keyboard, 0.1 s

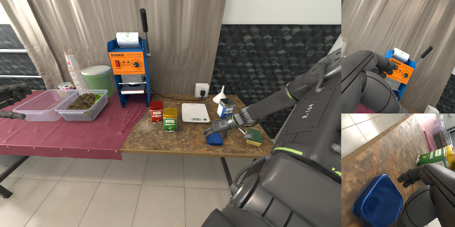R 231 481 492, 2 94 34, -100 0 5, 81, tips 12 -11 103, 20 89 104, 5 90 105, -9 34 55, -18 33 50. L -376 164 293, 86 16 49, 40 39 -83, 81, tips 13 10 103, 18 -89 104, 3 -89 105, -11 -90 102, -24 -88 86. Camera 514, 0 57 82, 100 0 0

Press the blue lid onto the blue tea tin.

R> f3
